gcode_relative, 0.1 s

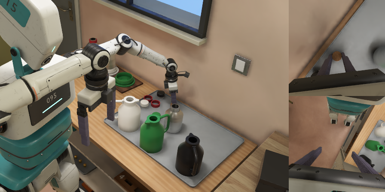R 371 -34 435, 0 0 -100, 0 100 0, 128. L 337 748 24, 16 9 -98, 50 -87 0, 40. Base. Camera 826 -650 1107, -36 73 -58, 88 47 5

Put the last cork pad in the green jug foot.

T2 G91 G1 X0.0 Y0.0 Z7.0 A0.0 B0.0 C0.0 S34.1
